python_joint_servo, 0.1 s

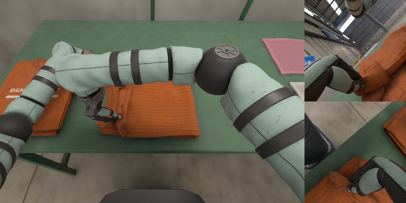R joints 102 5 -77 76 122 -109 37, 387 115 871, 0 -66 -75, 0 75 -66, 2, tips 10 28 105, 17 40 105, 8 44 106. L joints 56 35 -23 62 145 -91 -53, 586 116 871, 0 -61 -79, 0 79 -61, 0, tips 13 -29 105, 18 -41 105, 7 -42 105. Torso joints 187. Base. Head 0 45. Camera 175 2 1293, 55 0 -83, 0 -100 0
right.servo_j([1.773, 0.087, -1.351, 1.331, 2.138, -1.910, 0.641])
right.gripper.move(0.002)
right.move_thumb(0.010, 0.028, 0.105)
right.move_index(0.017, 0.040, 0.105)
right.move_middle(0.008, 0.044, 0.106)
left.servo_j([0.972, 0.615, -0.394, 1.080, 2.529, -1.587, -0.923])
left.gripper.move(0.000)
left.move_thumb(0.013, -0.029, 0.105)
left.move_index(0.018, -0.041, 0.105)
left.move_middle(0.007, -0.042, 0.105)
torso.move(0.187)
base.move(0.000, 0.000, 0.000)
head.move(0.000, 0.784)

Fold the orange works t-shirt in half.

right.servo_j([1.772, 0.080, -1.352, 1.322, 2.136, -1.909, 0.638])
right.gripper.move(0.000)
right.move_thumb(0.016, 0.062, 0.089)
right.move_index(0.016, 0.022, 0.095)
right.move_middle(0.004, 0.033, 0.100)
left.servo_j([0.970, 0.616, -0.393, 1.079, 2.530, -1.588, -0.924])
left.move_thumb(0.017, -0.062, 0.089)
left.move_index(0.016, -0.022, 0.095)
left.move_middle(0.004, -0.032, 0.099)
head.move(0.000, 0.787)
